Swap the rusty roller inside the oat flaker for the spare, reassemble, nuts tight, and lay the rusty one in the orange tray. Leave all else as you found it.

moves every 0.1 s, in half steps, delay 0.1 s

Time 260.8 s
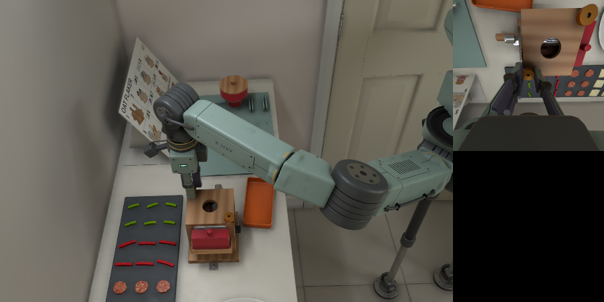C546 R470705417500600500521500402020e547658372

R499500498501372502500
R499500498500370500500e499504498
R499502498500372500500
R499502498500388500516e501504497
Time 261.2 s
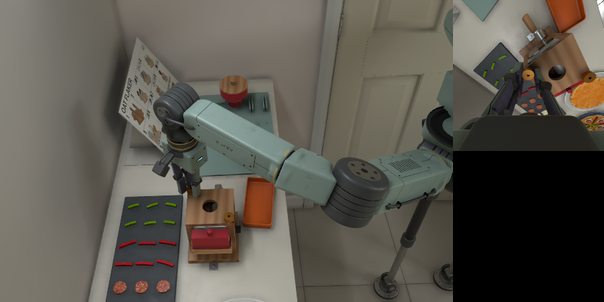C546 R470705417500600500590500456020e547658372

R499502498500472500500
R499502498500564500500
R500500500501614502500
R501500502500628500500
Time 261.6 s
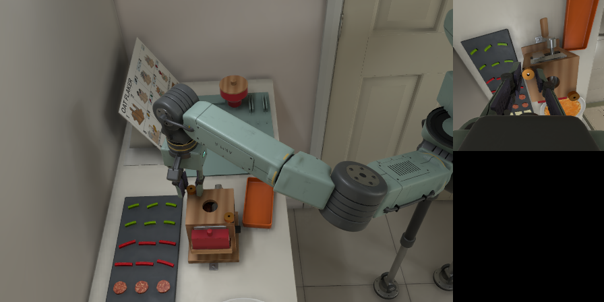C546 R470705416500600500591500458035e546661371

R500500500500626500500
R500500500500628500500
R500500500500630500500
R500500500500630500500
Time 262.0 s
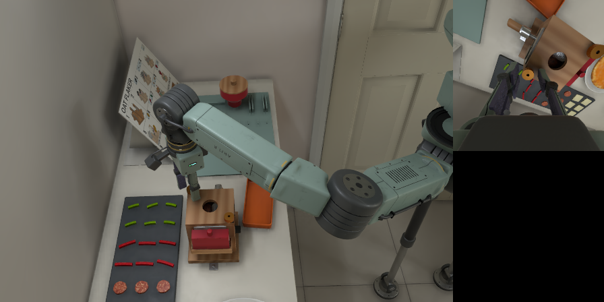C546 R470705416500600500523500403036e545665371

R500500500500626500500
R500500500501626502500
R501500502500626500500
R500500500498626501500e500500500
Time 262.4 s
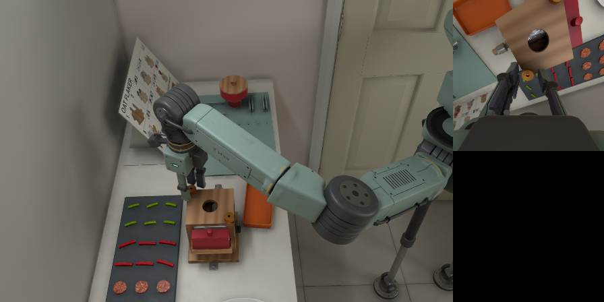C546 R470705417500600500439500421036e543669370

R500500500500628500500
R500500500500626500500
R500500500500626500500e497510499
R498502501500628500500e504490501
